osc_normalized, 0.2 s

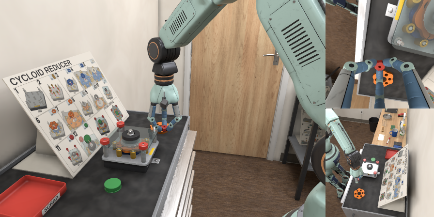R 396 -292 1018, -1 -1 -100, 96 -27 0, 18, tips 0 -16 145, 14 9 145, -15 9 145. Base. Camera 222 431 1380, 22 -90 -37, -97 -24 0

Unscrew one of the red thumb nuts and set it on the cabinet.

[-0.003, -0.018, -0.154, 0.002, 0.003, -0.264, 0.95, 0.000, 0.000, 0.000, 0.000, 0.000, 0.000, -0.002, 0.006, 0.006, 0.000, 0.000, 0.000]
